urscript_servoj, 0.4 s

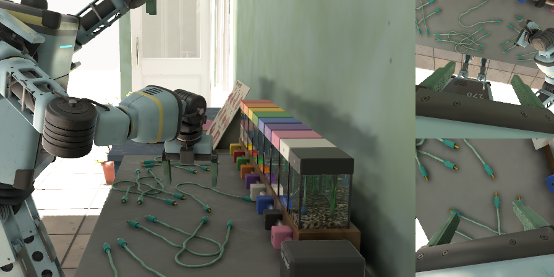R joints 67 51 -62 104 80 -78 -33, 460 -219 936, 7 33 -94, 98 -18 0, 104. L joints 137 0 -75 71 119 -113 81, 358 -50 1360, 1 0 -100, -2 -100 0, 109. Torso joints 498. Base. Camera 420 -1527 1294, 6 98 -19, 100 -6 1
servoj([1.1748, 0.8902, -1.0846, 1.8222, 1.3914, -1.3530, -0.5768]) # right
rq_move(13) # right
servoj([2.3895, -0.0049, -1.3039, 1.2320, 2.0855, -1.9703, 1.4064]) # left
rq_move(2) # left
set_torso([0.498])
set_base([0.000, 0.000, 0.0000])

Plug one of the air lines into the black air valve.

servoj([1.1548, 0.8148, -1.1092, 1.6529, 1.3636, -1.2982, -0.6813]) # right
rq_move(172) # right
servoj([2.4172, 0.2965, -1.4394, 1.7548, 2.1443, -1.7272, 1.3701]) # left
rq_move(162) # left
set_torso([0.496])
set_base([0.000, 0.000, 0.0002])
